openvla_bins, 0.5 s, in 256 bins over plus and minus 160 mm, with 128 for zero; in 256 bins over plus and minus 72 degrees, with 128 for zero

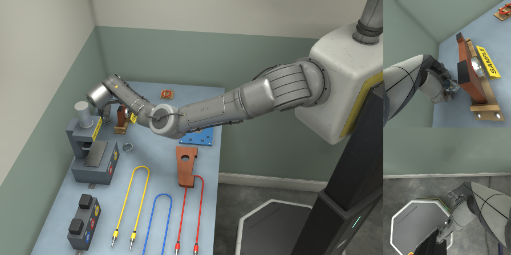R 721 149 1623, -57 80 19, 41 7 91, 104, tips 9 -10 133, 25 112 135, 6 113 135, -11 113 131. L -369 -51 1514, -7 70 71, 22 70 -68, 36, tips 14 -24 134, 25 -76 136, 6 -76 135, -11 -77 131. Base. Camera 1904, 0 -69 -72

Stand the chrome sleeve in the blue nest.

128 128 128 128 128 128 255 128 128 128 128 128 128 128 128 128 128 128 128 128 128 128 128 128 128 29 129 125 128 128 135 128 128 134 128 128 134 128 128 128 128
